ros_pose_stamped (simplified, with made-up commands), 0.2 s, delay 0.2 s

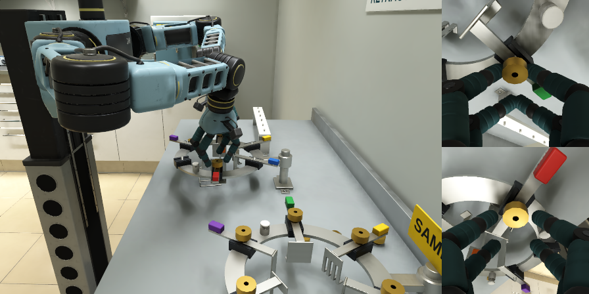R 371 -164 135, -12 20 -97, -86 -51 0, 34, tips 19 -25 131, 19 25 131, -19 25 131, -19 -25 131. L 392 53 130, 17 17 -97, -72 69 0, 18, tips 19 16 130, 19 -18 131, -19 -4 126, -19 5 126. Base. Camera 408 -861 452, -3 92 -39, 100 3 0
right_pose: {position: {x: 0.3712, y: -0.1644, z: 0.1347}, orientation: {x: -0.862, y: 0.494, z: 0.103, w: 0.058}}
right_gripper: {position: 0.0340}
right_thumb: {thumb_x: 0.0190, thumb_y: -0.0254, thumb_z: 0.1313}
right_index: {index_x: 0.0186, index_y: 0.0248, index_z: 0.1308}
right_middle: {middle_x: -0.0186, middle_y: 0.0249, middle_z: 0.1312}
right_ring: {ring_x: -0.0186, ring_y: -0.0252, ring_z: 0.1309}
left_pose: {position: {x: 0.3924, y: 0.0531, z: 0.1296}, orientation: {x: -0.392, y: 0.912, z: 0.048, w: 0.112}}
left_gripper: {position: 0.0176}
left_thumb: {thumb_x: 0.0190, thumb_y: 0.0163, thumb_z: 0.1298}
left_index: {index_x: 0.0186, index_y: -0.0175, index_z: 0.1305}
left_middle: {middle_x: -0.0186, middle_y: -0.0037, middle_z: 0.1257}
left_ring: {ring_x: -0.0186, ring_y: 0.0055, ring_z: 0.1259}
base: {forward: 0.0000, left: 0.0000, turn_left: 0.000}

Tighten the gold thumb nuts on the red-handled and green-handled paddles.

right_pose: {position: {x: 0.3622, y: -0.1797, z: 0.1345}, orientation: {x: -0.993, y: -0.022, z: 0.119, w: -0.003}}
right_gripper: {position: 0.0341}
right_thumb: {thumb_x: 0.0190, thumb_y: -0.0257, thumb_z: 0.1311}
right_index: {index_x: 0.0186, index_y: 0.0252, index_z: 0.1308}
right_middle: {middle_x: -0.0186, middle_y: 0.0239, middle_z: 0.1308}
right_ring: {ring_x: -0.0186, ring_y: -0.0249, ring_z: 0.1310}
left_pose: {position: {x: 0.3929, y: 0.0525, z: 0.1302}, orientation: {x: -0.388, y: 0.914, z: 0.046, w: 0.111}}
left_gripper: {position: 0.0030}
left_thumb: {thumb_x: 0.0179, thumb_y: -0.0169, thumb_z: 0.1101}
left_index: {index_x: 0.0196, index_y: 0.0305, index_z: 0.0910}
left_middle: {middle_x: -0.0186, middle_y: 0.0279, middle_z: 0.0980}
left_ring: {ring_x: -0.0186, ring_y: -0.0274, ring_z: 0.0979}
base: {forward: 0.0001, left: -0.0001, turn_left: 0.000}
